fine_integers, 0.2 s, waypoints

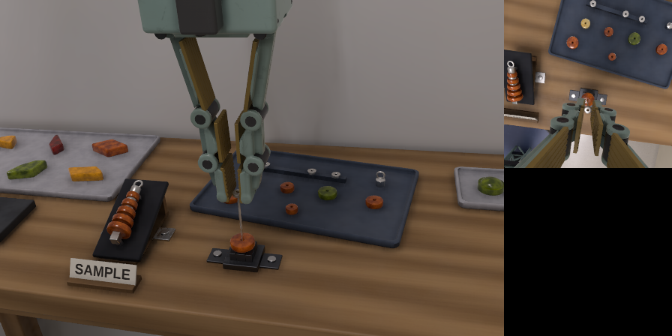R 598 -381 960, 0 0 -100, 0 -100 0, 11. Camera 129 -532 1256, 83 24 -50, 23 -97 -7
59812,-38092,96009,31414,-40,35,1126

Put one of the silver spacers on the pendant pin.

59810,-38093,95509,31412,-41,31,896
